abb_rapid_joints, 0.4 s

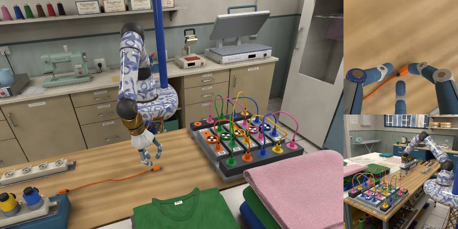R joints 8 43 -8 95 25 50 -62, 543 -61 52, -1 24 -97, 87 48 11, 30, tips 0 -23 147, 19 11 147, -20 11 147. Torso joints 584. Base. Camera 1201 -126 612, -85 21 -48, 28 96 -7
MoveAbsJ [8.1,42.7,-8.4,94.9,25.4,49.7,-62.0], vmax, fine, tool0;
g_MoveTo 29.7;
Set_thumb [0.0,-23.1,146.8];
Set_index [19.3,11.3,146.5];
Set_middle [-20.0,11.2,146.6];
Set_torso [584.1];
Set_base [0.0,0.0,0.0];

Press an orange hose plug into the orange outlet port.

MoveAbsJ [7.8,43.3,-8.2,94.5,25.5,49.2,-61.7], vmax, fine, tool0;
g_MoveTo 29.8;
Set_thumb [0.0,-22.9,147.0];
Set_index [19.8,11.7,146.9];
Set_middle [-19.8,12.0,146.8];
Set_base [0.0,0.1,0.0];
